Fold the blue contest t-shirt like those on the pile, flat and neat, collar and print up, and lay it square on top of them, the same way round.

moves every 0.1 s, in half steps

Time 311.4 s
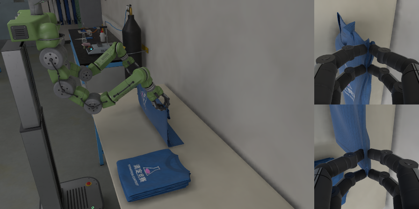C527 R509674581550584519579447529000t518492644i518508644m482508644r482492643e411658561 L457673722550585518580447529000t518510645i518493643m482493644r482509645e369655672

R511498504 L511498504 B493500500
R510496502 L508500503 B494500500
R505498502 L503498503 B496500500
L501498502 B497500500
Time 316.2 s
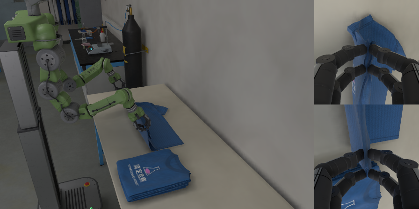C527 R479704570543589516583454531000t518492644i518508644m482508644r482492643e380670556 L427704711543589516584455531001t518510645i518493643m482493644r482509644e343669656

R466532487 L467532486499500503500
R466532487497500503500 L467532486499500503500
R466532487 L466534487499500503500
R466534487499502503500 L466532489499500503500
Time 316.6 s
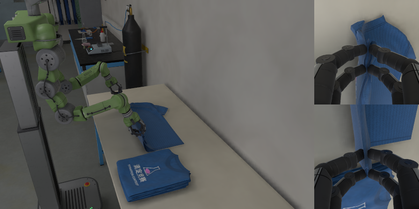C527 R472711567541590515584457532000t518492644i518508644m482508644r482492644e372671555 L420711708541590515585457531001t518510645i518493643m482493644r482509644e337671651

R466532487499502503500 L466532487499500503500
R466530487499500503500 L464530488499500503500
R466530487499500503500 L464530488499498503500
R465530485499500503500 L465530485499498503500
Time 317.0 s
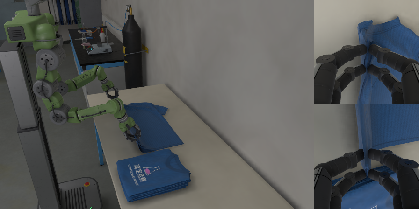C527 R465718564539591514585459532000t518492644i518508644m482508644r482492644e365672555 L412718705539591514585458532001t518510645i518493643m482493644r482509644e331671646

R465530485499500503500 L466530487499500503500
R466528487499500503500 L466528487500500504500
R464528488499500503500 L466528487
R466528487499500503500 L463530486499500503500
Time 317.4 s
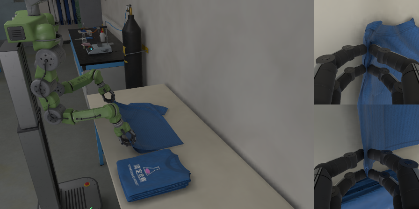C527 R457725562537592514586461532000t518492644i518508644m482508644r482492644e358672555 L405725703537592514586461532001t518510645i518493644m482493644r482509644e326671642

R465530485499500503500 L464528488499500503500
R465530485499500503500 L466528487499500503500
R464528488499500503500r500534477 L466528487499500503500
R466526487499500503500 L465526485499500503500
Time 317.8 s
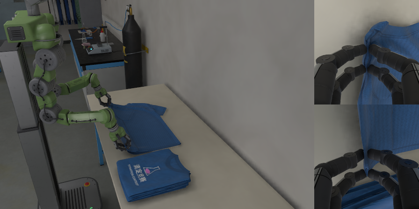C527 R450731559535593513587462532000t518492644i518508644m482508644r482492644e352671556 L398731700535593513587463532001t518510645i518493644m482493644r482509644e322671637

R467524486499500503500 L466522489499500503500
R468522488499500503500 L468522488499500503500
R468520488497500503500 L468522488499500503500
R466520489497500503500 L468522488500500504500
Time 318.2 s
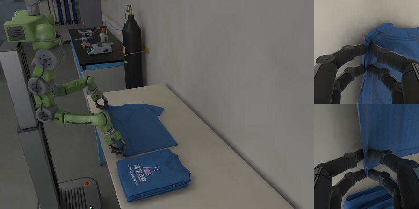C527 R443736556533594512588465533000t518492644i518508644m482508644r482492644e347671558 L391736697533594512588465532001t518510645i518493644m482493644r482509644e319670633

R471518489497500503500 L470520487500500504500
R481512493 L481512491500500504500
Li500534476
hold
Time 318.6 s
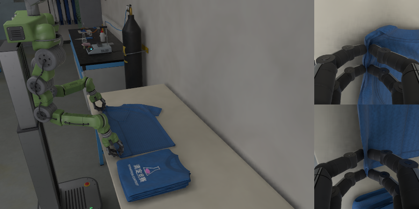C527 R439739555532594511588466533000t518492644i518508644m482508644r482492644e344670558 L387739696531594512589467532001t518510645i518493644m482493644r482509644e318670630

hold
hold
hold
R500500500 L500500500
L501502502
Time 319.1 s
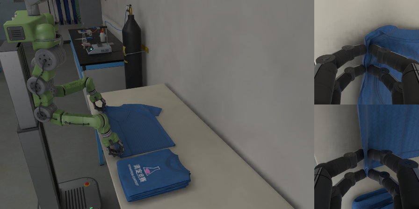C527 R440739555532594511588466533000t518492644i518508644m482508644r482492644e344670558 L388739696531594512589467532001t518510645i518493644m482493644r482509644e318670631

R500500500
hold
R500500500
R500502500e500498500 L498500501498500501500e500516500
R499508498499500507500 L497506499496500506500
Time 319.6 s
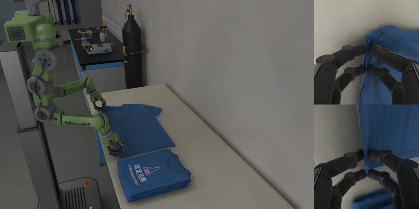C527 R440739555532594511588466533000t518492644i518508644m482508644r482492644e344670558 L387739696531594512589467533001t518510645i518493644m482493644r482509644e318671631

R497512499497500512500t500524486i500466477m500466477 L498512501495500509500i500534477m500535476
R500508500t500516491i500475485m500475485r500525485 L500510500497500508500t500482490i500525485m500526484r500473484
R500504500499500503500t500501499i500494498m500494498r500505498 Lt500497498i500504498m500505497r500493497
Rt500490502i500510502m500510502r500490502 Lt500509502i500489503m500490502r500509502
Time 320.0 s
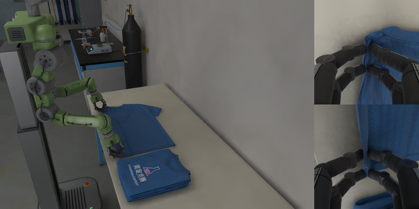C527 R440741555526596510590472534001t518491644i518508644m482509644r482492644e347671558 L387741696526596510590472533001t518510645i518493644m482492644r482509645e320672633

Rt500488503i500513503m500512503r500487503 Lt500510502i500486503m500487502r500512502
R497498499t500488503i500515504m500513503r500487503 Lt500511502i500484503m500486502r500513502
Rt500495501i500507501m500507501r500493501 Lt500504501i500493501m500493501r500507501
Rt500499500i500501500m500502500r500499500 Li500498500m500499500r500502500
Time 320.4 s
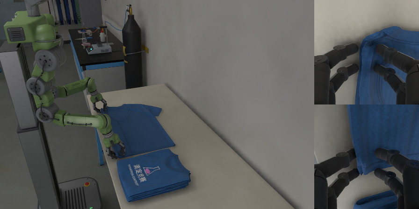C527 R439741555526596510590472534026t518479647i518521647m482521647r482479647e347671558 L387741696526596510590472533026t518521647i518479647m482479646r482521647e320672633

Rt500498500i500501500m500502500r500498500 Lt500502500i500499500m500499500r500502500
R497500499499500503500i500502500 L495498498498500501500t500502500
R492498497500500504500t500497500i500503500m500502500 L492496497497500503500t500502500i500498500m500498500r500502500
R489496496498500505500t500496500i500504500m500503500r500497500 L492496497498500505500t500503500i500496500m500496500r500503500
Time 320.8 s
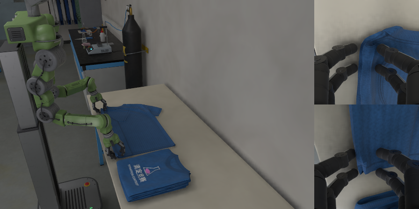C527 R438741554524597509591474534030t518477647i518523647m482523647r482477647e347670558 L386741696524597509591474534029t518523647i518478647m482478646r482523647e320672633

R489496496t500498500i500502500 L490498498500500504500t500502500i500497500m500497500
R492496497499500503500t500496500i500504500m500505500r500495500 L489496496500500504500t500505500i500495500m500495500r500505500
R492496497498500505500t500498500i500502500m500503500r500497500 L492494497497500503500t500502500i500498500m500498500r500502500
R492492497498500505500t500495500i500506500m500505500r500495500 L492492497497500503500t500505500i500495500m500495500r500505500
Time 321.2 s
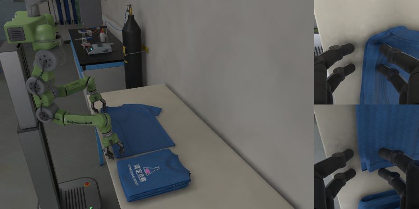C527 R436740554521597508591478534037t518473647i518526647m482527647r482473647e347670557 L384740695521597508591477534037t518527647i518473647m482473647r482526647e320672633

R492490497498500505500t500498500i500503500m500502500r500498500 L492490497498500505500t500502500i500498500m500498500r500502500
R492486497t500495500i500506500m500506500r500494500 L492486497498500505500t500506500i500494500m500494500r500506500
R495480498500500504500t500498500i500502500m500502500r500498500 L493480499500500504500t500502500i500498500m500498500r500502500
R495472498498500505500t500494500i500506500m500506500r500494500 L495472498500500504500t500506500i500494500m500494500r500506500
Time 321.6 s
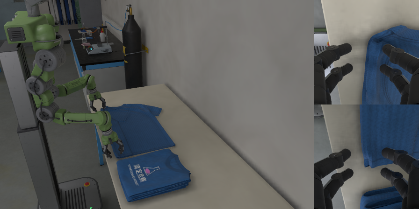C527 R435737553518598507592480534046t518469647i518531647m482531647r482469647e347670557 L383737695518598507592480534046t518531647i518469647m482469647r482531647e320672633

R497464499498500505500 L499464498498500505500r500505500
R503454501498500505500 L504454500496500506500
R512446503497500508500 L511446506497500508500
R523444507496500511500 L522444510496500511500
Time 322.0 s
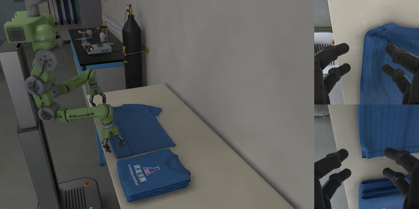C527 R436726554513599505593486535055t518465647i518535647m482535647r482465647e350669557 L384726695513599505593486534054t518535647i518465647m482465647r482535647e322672636

R532444512495500513500 L532444512494500511500
R538444516496500515500 L537444514493500514500e553504555
R540446515495500513500 L540448515495500513500
R526466510 L526466510497500508500
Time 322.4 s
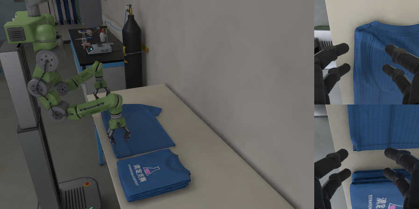C527 R444714557504600501594496535055t518465647i518535647m482535647r482465647e365668555 L392714698504600502594496535054t518535647i518465647m482465647r482535647e332672647

hold
hold
L495498498
hold
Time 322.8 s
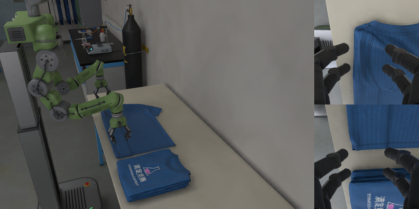C527 R444714557504600501594496535055t518465647i518535647m482535647r482465647e367667555 L392714698503600501594496535054t518535647i518465647m482465647r482535647e334671648

hold
L502500499
hold
L500498500
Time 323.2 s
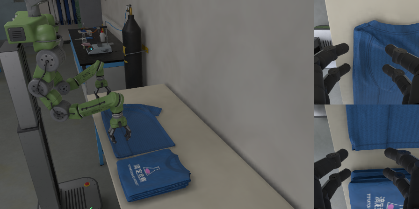C527 R445714557504600501594496535055t518465647i518535647m482535647r482465647e367667555 L392714698503600501594497535054t518535647i518465647m482465647r482535647e334671649

hold
hold
hold
B503499500
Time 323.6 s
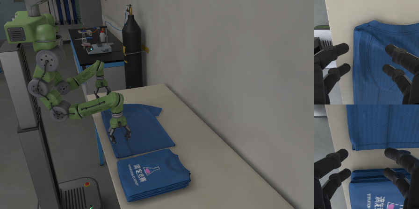C527 R445714557504600501594496535055t518465647i518535647m482535647r482465647e367667555 L392714698503600501594497535054t518535647i518465647m482465647r482535647e334671649

B511498500
B524496500
B535494500
B544492500
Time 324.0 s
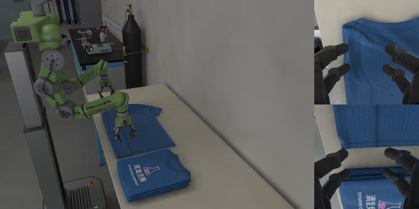C527 R455713559504600501594496535055t518465647i518535647m482535647r482465647e376667557 L403713700504600501594496535054t518535647i518465647m482465647r482535647e343671650

B549491499
R506502499501500502500 B551490499
B549491500
B543492500
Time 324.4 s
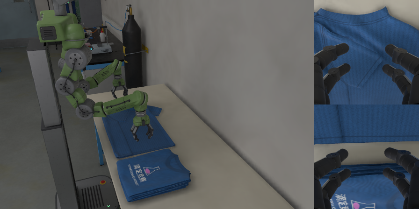C527 R479714563503600501594497535055t518465647i518535647m482535647r482465647e398667561 L427714704503600501594497535054t518535647i518465647m482465647r482535647e365671654

B534494500
B523496500
B511498500
R491496500
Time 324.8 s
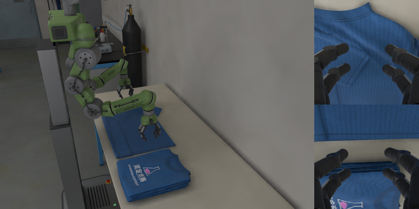C527 R487714564503600501594497535055t518465647i518535647m482535647r482465647e409667563 L435714706503600501594497535054t518535647i518465647m482465647r482535647e376671656

hold
hold
hold
hold
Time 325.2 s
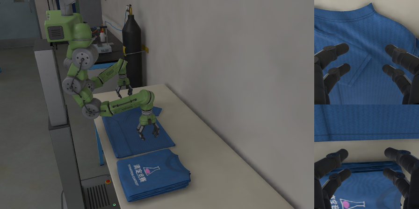C527 R486714564503600501594496535055t518465647i518535647m482535647r482465647e409667563 L434713705503600501594496535054t518535647i518465647m482465647r482535647e376671656

hold
hold
hold
hold
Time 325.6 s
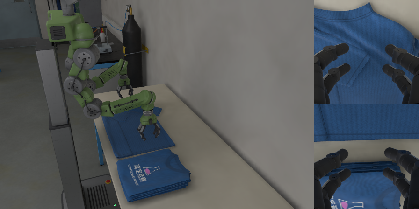C527 R487714564503600501594497535055t518465647i518535647m482535647r482465647e409667563 L435714705503600501594497535054t518535647i518465647m482465647r482535647e376671656

R517486514t500501500i500499500m500499500r500501500 L530484504t500499500i500501500m500501500r500499500
R539476528t500503500i500498500m500498500r500502500 L568470511t500497500i500502500m500502500r500498500
R551472534499500503500t500505499i500494499m500494499r500507499 L585464514499500503500t500495499i500506499m500506499r500494499
R551474536t500502500i500498500m500498500r500502500 L586466512t500498500i500502500m500502500r500498500
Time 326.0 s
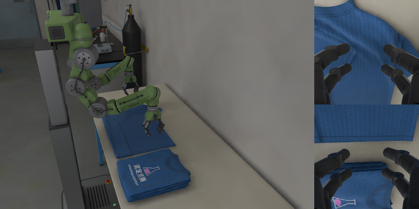C527 R495709570502600501594498535048t518468646i518532646m482532646r482469646e417666563 L449708708502600501594498535048t518532646i518468646m482468646r482532646e386669663

R551472534t500504499i500495499m500495499r500505499 L584466511t500496499i500505499m500505499r500495499
R545472532500500500500t500501500i500499500m500499500r500501500 L577464511500500500500t500499500i500501500m500501500r500499500
R541470532500500500500t500503499i500495499m500495499r500505499 L575462510t500496499i500505499m500505499r500495499
R543470533t500501501i500499501m500499501r500501501 L577460511500500500500t500499501i500501501m500501501r500499501
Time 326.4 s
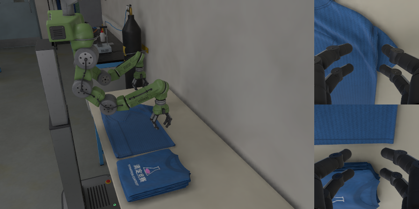C527 R505703577501600500594498535043t518470646i518529646m482529646r482472646e430663566 L467700710501600501594499535042t518529646i518471646m482471646r482529646e401663671

R546470534500500500500t500503499i500495499m500495499r500505499 L579462510t500497500i500504500m500503500r500496500
R546472534499500503500t500501501i500499501m500499501r500500501 L580464512t500493498i500510498m500509498r500491498
R546472534t500502500i500496500m500496500r500504500 L580464512500500500500t500498500i500502500m500502500r500498500
R543472531t500506499i500491498m500491498r500509498 L575466510t500501501i500498501m500498501r500502501
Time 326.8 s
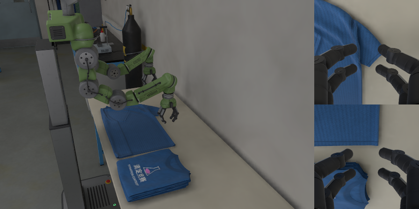C527 R516697585500600500594500535037t518473646i518526646m482526646r482474646e442657569 L485693713499600500594500535032t518525646i518477646m482476645r482524645e418654678

R523482518t501500500i500501500m500501500r500499500 L544478504499500498500
Rt500499501 L509490500
R495496498t500497501
Li500499500
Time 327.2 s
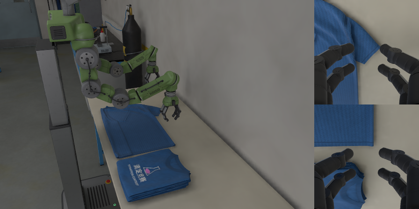C527 R518696587500600500594500535038t518473647i518527646m482526646r482473646e446656571 L489691713500600500594500535038t518527647i518473647m482472647r482528647e423651679

hold
hold
R500506500 L503504501
R499518498e503514501 L500516500e503516503
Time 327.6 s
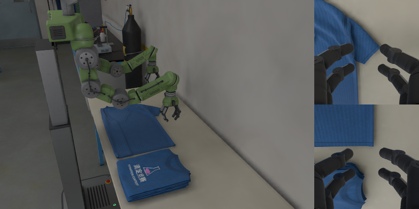C527 R518697587500600500594500535039t518472647i518527646m482527646r482473646e446656571 L489692713500600500594500535039t518527647i518472647m482472647r482528647e423651679

R497532499e503528501 L497532499e503534501
R497544499e503540501 L495544498e500544500
R497546499e503546501 L497546499e503544501
R497544499e503546501 L497546499e503544501
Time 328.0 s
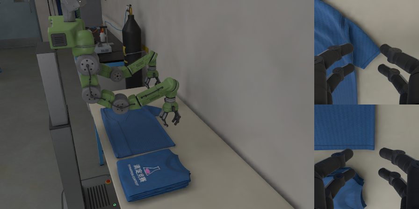C527 R518707587500600500594500535039t518472647i518527646m482527646r482473646e445664570 L489702713500600500594500535039t518527647i518472647m482472647r482528647e422660679

R497540499e504542500 L497540499e503542501
R497536499e504538500 L497534499e503538501
R497524499e505530502 L497522499e505530502
hold
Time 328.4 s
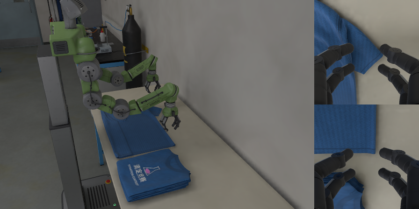C527 R518713587500600500594500535039t518472647i518527646m482527646r482473646e446673570 L489708713500600500594500535039t518527647i518472647m482472647r482528647e423668679

L497498499
R497498499
hold
hold
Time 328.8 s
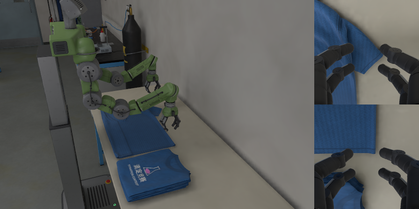C527 R518713587500600500594500535039t518472647i518527646m482527646r482473646e446673570 L489708713500600500594500535039t518527647i518472647m482472647r482528647e423669679

R499518498 L506522489500514500500
R498536496 L514544478500528500500
R498542496 L519552474500534500500
R498542496 L517550475500534500500
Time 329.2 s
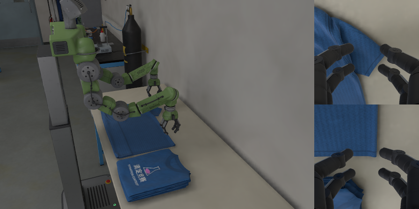C527 R518721586500600500594500535039t518472647i518527646m482527646r482473646e445676570 L492718709499600500599501515039t518527647i518472647m482472647r482528647e423671678

R497542497 L515550476500534500500
R497542497 L517550475501534497500
R497542497500500500500 L515550476501534497500
R497542497 L515550476499534498500
